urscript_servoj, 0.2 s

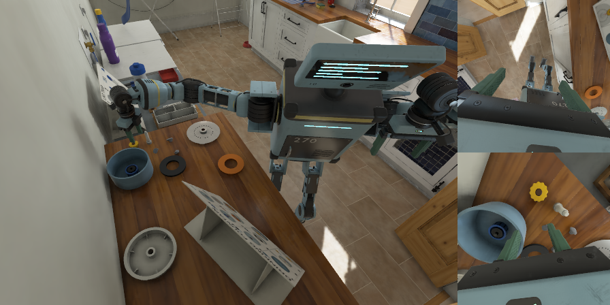R joints 119 117 -81 70 -99 104 -129, 94 -807 124, 1 0 -100, -98 18 -1, 55. L joints 149 38 -82 113 132 -105 83, 320 147 345, 0 0 -100, 0 -100 0, 110. Torso joints 458. Base. Camera 845 -301 868, -67 -7 -73, -9 100 -1
servoj([2.0695, 2.0502, -1.4110, 1.2137, -1.7309, 1.8098, -2.2525]) # right
rq_move(126) # right
servoj([2.6000, 0.6663, -1.4374, 1.9739, 2.3032, -1.8270, 1.4467]) # left
rq_move(0) # left
set_torso([0.458])
set_base([0.000, 0.000, 0.0000])

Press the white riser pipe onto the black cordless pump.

servoj([1.9438, 2.1514, -1.3964, 1.2375, -1.6377, 1.7444, -2.3823]) # right
servoj([2.5974, 0.6659, -1.4389, 1.9741, 2.3009, -1.8255, 1.4456]) # left
set_torso([0.459])
set_base([0.000, 0.000, -0.0001])
